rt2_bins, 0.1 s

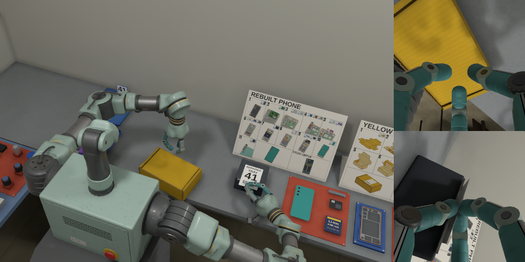R 484 -358 879, 63 77 -6, 10 0 99, 0, tips 0 -9 146, 7 3 145, -5 4 145. L 494 -38 961, 0 0 -100, 98 -21 0, 21, tips 0 19 147, 16 -9 147, -16 -9 146. Base. Camera -528 -425 2151, 68 20 -71, 34 -94 6

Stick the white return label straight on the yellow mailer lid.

0 128 128 132 128 128 128 255 128 128 128 128 128 128 128 128 128 128 128 128 128 128 128 217 128 128 128 128 128 128 128 128 128 128 128 128
